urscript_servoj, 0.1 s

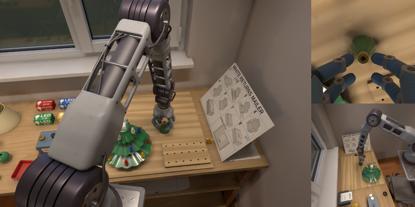R joints 16 61 104 0 16 82, 707 -143 75, 0 0 -100, -14 -99 0, 26, tips 18 -21 147, 18 21 147, -18 21 146, -18 -21 147. Torso joints 546. Base. Camera 68 -199 908, 68 10 -73, 12 -99 -2
servoj([0.2737, 1.0632, 1.8064, -0.0008, 0.2725, 1.4374])
rq_move(202)
set_thumb([0.018, -0.021, 0.147])
set_index([0.018, 0.021, 0.147])
set_middle([-0.018, 0.021, 0.146])
set_ring([-0.018, -0.021, 0.147])
set_torso([0.546])
set_base([0.000, 0.000, 0.0000])

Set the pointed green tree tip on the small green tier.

servoj([0.2738, 1.0713, 1.8027, -0.0006, 0.2668, 1.4374])
set_index([0.018, 0.021, 0.146])
set_base([0.000, 0.000, 0.0001])
